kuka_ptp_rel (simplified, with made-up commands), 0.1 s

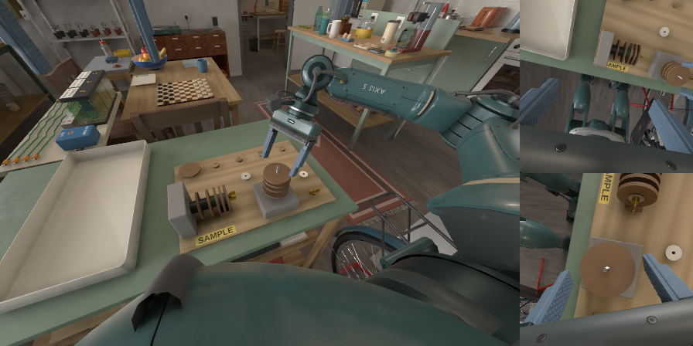R joints 83 61 -76 108 -67 86 -64, 398 -199 169, -17 42 -89, 93 38 0, 85. L joints 144 16 -112 77 -39 99 -125, 412 60 424, 0 0 -100, 0 -100 0, 110. Torso joints 355. Base. Head -22 46. Camera 104 -29 483, 64 -25 -72, -37 -93 0

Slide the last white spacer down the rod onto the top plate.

R: PTP_REL {A1 0.58, A2 -2.84, A3 0.17, A4 -3.30, A5 -0.23, A6 0.96, A7 -0.32}
R: GRIP(79.3)
